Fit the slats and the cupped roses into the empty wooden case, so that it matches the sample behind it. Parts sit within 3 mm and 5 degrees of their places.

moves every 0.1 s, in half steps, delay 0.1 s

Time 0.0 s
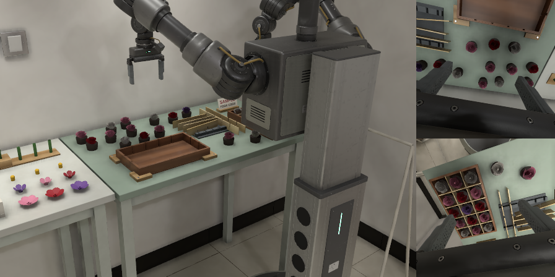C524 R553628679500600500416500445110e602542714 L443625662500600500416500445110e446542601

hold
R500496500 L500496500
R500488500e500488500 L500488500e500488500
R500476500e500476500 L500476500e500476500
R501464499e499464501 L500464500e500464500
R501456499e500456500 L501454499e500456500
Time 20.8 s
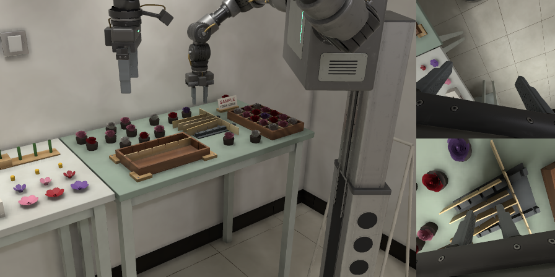C524 R493661707500600500593500537038e537552720 L458575491500600500502500400110e511493461

R532498573500464500500
R527498561500472500500e526490511
R516500535501484501500
hold
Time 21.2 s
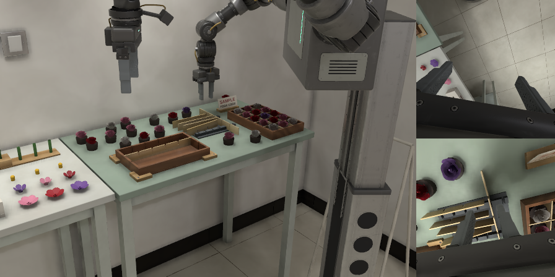C524 R499660720500600499582500557038e545551723 L458575491500600500502500400110e511493461

R500500500501498499500
hold
R499498499500500500500
R510502487500500500476
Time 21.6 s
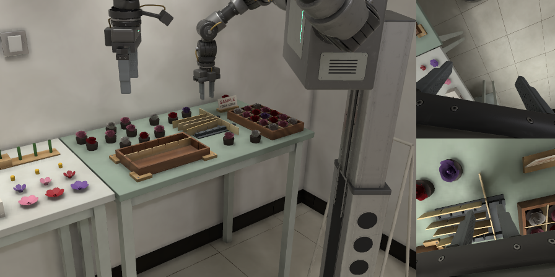C524 R500660721501600500581499558038e545550724 L458575491500600500502500400110e511493461

R528508463
R548516437500500500500
R559518420
R563520416
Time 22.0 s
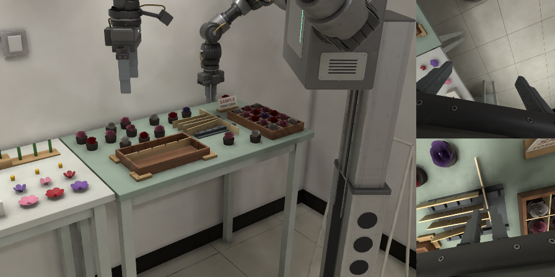C524 R506663713500600500581500558014e548550724 L458575491500600500502500400110e511493461

R560524416
R549532433
R531544457
R515552482
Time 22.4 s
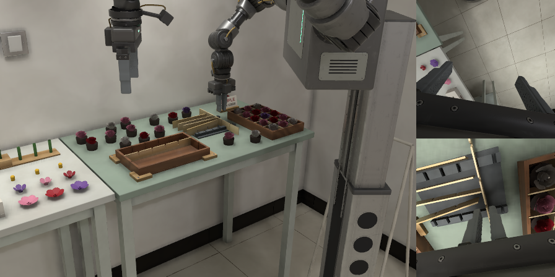C524 R516668698500600500582500558014e550553725 L458575491500600500502500400110e511493461

R506558494
R501554499
R501548499
R501532499
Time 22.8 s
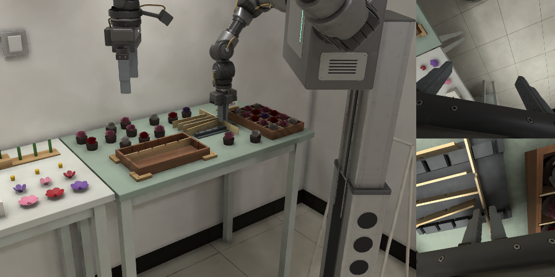C524 R517678697500600500581500558014e545558722 L458575491500600500502500400110e511493461

R500516500
hold
R500500500
R501500499500500500486
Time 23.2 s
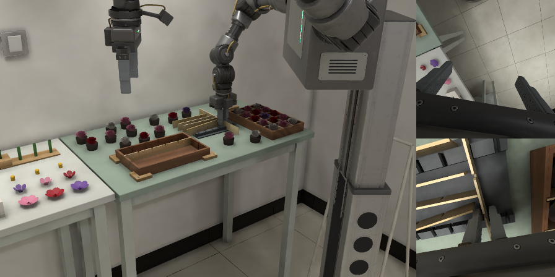C524 R517682697500600500581500558014e543561721 L458575491500600500502500400110e511493461

hold
R500500500
hold
hold
hold
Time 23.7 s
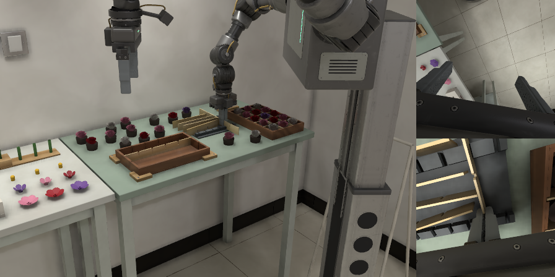C524 R517682697500600500582500558002e543561721 L458575491500600500502500400110e511493461

R500486500
R501472501
R501456501
R504446501
R500426497
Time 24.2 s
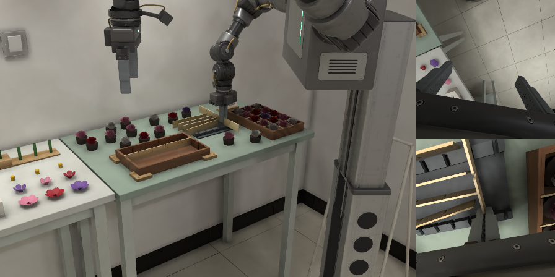C524 R517677697500600500581500558002e546558723 L458575491500600500502500400110e511493461

R494414489500502500500
R481424473500512500500
R470448456500526500500
R457474438501536499500
